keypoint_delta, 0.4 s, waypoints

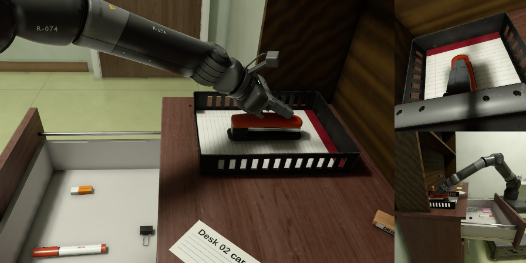R 223 413 634, 84 53 6, 7 1 -100, 0. Camera 720, 2 60 80, 100 -4 0

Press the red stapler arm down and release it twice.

R499483502489513539495512459
